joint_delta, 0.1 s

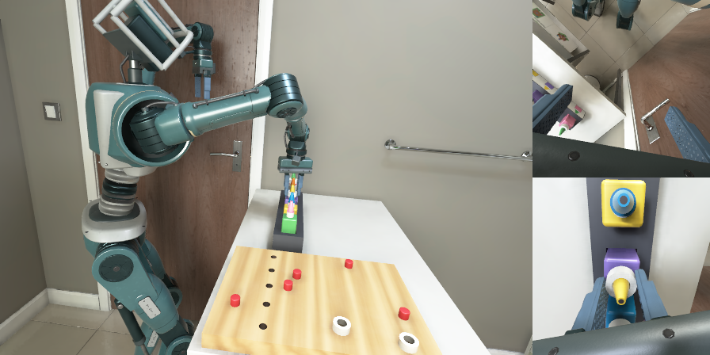R joints 113 26 -128 89 -67 65 159, 506 -151 129, 0 0 -100, -95 32 0, 33. L joints -17 140 65 115 149 -94 65, 265 147 427, 0 0 -100, 0 100 0, 110. Torso joints 442. Base. Camera -46 -980 479, 45 84 -29, 89 -45 7

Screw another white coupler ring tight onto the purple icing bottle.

R500501500502499499500511 B500500500
